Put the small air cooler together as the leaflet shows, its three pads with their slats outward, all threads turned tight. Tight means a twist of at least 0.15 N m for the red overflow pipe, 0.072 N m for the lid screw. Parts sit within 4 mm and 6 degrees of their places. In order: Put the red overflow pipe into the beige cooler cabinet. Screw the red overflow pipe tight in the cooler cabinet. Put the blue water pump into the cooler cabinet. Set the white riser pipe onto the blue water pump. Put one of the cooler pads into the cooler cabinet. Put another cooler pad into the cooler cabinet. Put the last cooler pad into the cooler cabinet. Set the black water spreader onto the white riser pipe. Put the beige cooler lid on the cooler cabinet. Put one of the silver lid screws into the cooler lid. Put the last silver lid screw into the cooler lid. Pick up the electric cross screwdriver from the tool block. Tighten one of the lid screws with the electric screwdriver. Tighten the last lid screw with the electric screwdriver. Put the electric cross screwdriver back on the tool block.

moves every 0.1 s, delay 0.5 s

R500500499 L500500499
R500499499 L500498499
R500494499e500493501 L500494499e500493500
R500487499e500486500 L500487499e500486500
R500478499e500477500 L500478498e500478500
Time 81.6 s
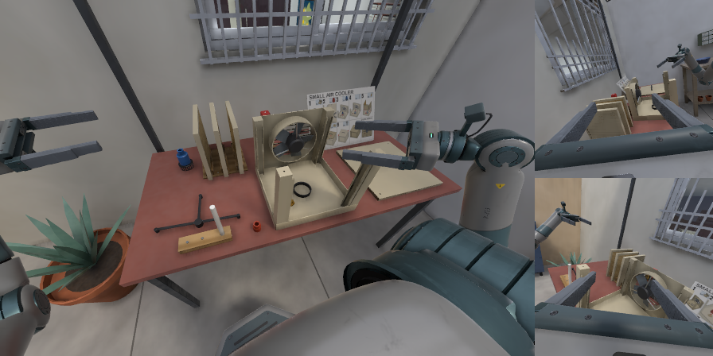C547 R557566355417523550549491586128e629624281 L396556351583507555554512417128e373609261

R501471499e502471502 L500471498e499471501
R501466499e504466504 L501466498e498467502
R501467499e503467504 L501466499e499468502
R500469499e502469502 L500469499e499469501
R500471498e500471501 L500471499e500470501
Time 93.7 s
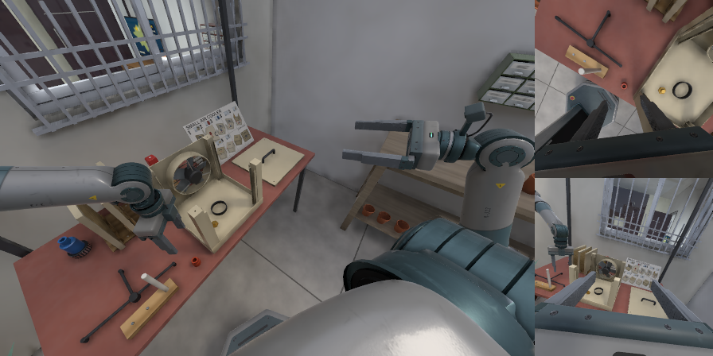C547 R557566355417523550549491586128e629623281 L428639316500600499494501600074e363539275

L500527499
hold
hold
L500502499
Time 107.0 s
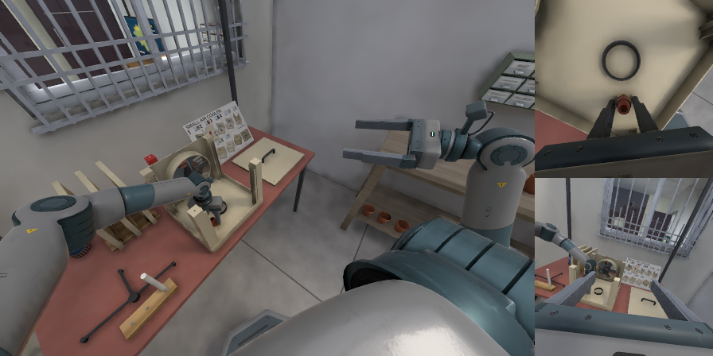C547 R557565355417523550549491586128e629623281 L438686359500600500599500513040e395580297

L499501499500430499500
L500501499500446500500e500502499
L500500499500466500500
L500500499500497500460
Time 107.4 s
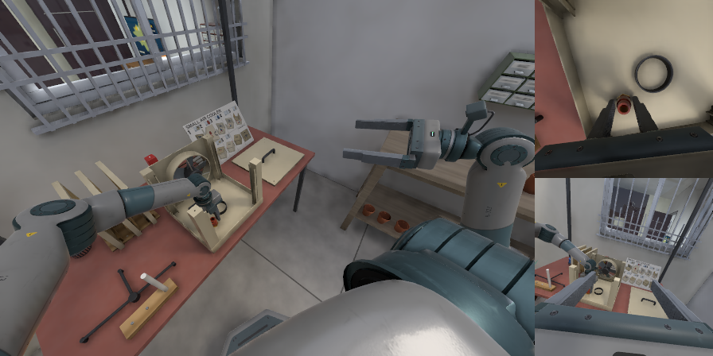C547 R557565355417523550549491586128e629623281 L438686360500600501555499584040e395582296

L500500499500530500500
L500501499500557501500
L500501499500572501500
L500501499500578501500
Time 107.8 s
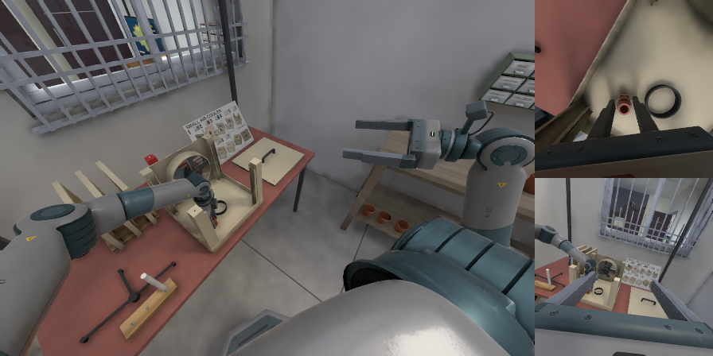C547 R557565355417523550549491586128e629623281 L438686360500600501486499599040e394584295

L500501499500580501500
L500501499500580501500
L500501499500580501500
L500501499500580501500e502492503
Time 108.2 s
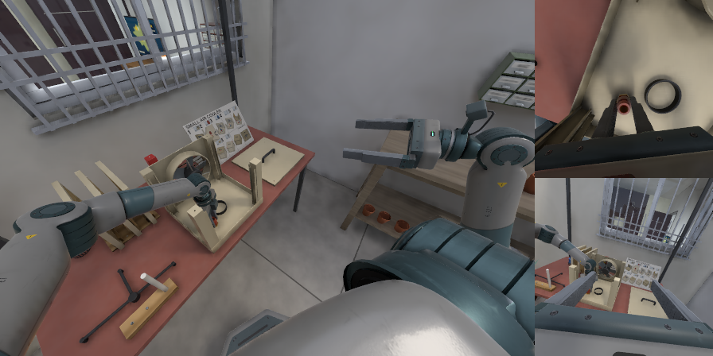C547 R557565355417523550549491586128e629623282 L438686360500600501515499599031e394583296

L500501499500579501500
L500501499500578501500
L500501499501577501500
L500501499501576501500
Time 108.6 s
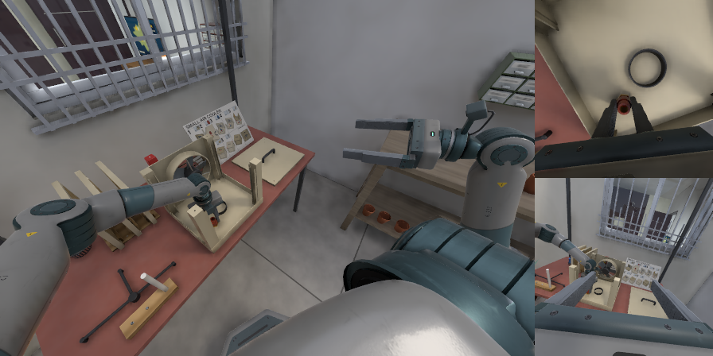C547 R557565355417523550549491586128e629623282 L438686360500600500585500553031e395582297

L500501499501576501500
L500501499501576501500
L500501499501577501500
L500501499501575501500
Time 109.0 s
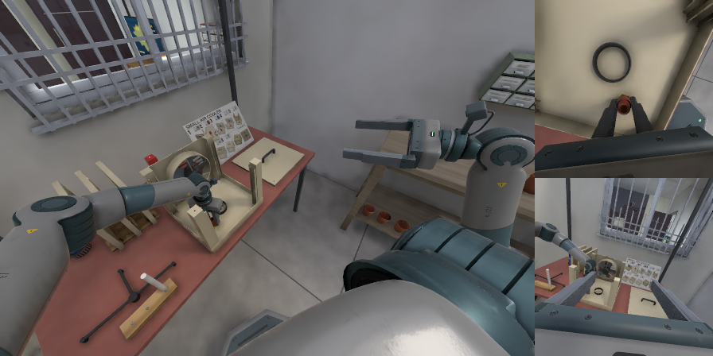C547 R557565355417523550549491586128e629623281 L438686360500600500596500471031e395580297

L500501499501570501500
L500501499501560501500
L500501499501541501500
hold
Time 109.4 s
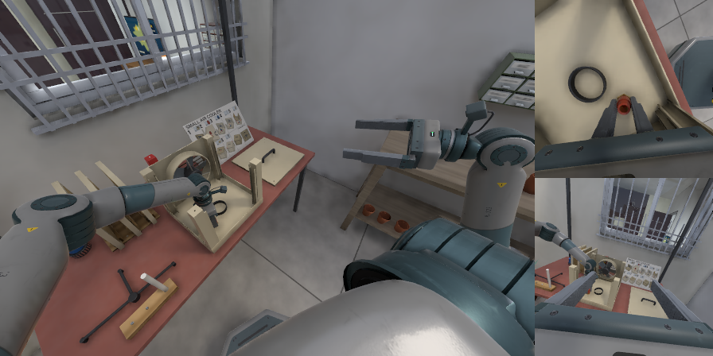C547 R557565355417523550549491586128e629623281 L438686360500600500544500410031e395579298

L500500499500509500500
hold
hold
hold
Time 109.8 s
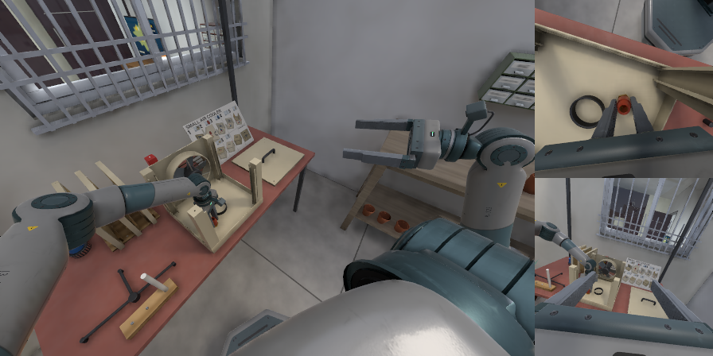C547 R557565355417523550549491586128e629623281 L438686360500600500473500404031e396578298

hold
L500500499500477500510e500498500
L500500499501454500500
L500500499501434500500
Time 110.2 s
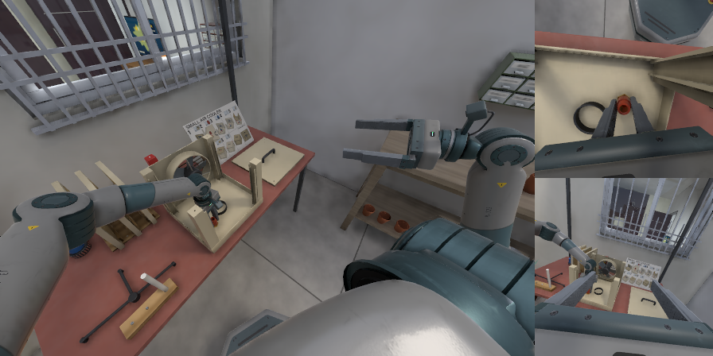C547 R557565355417523550549491586128e629623281 L438686360500600500461500408031e396578298

L499500499500427500500
L499501499500424499500
L499501499500424499500e499501499
L499501499501424499500
L499500499501424500500
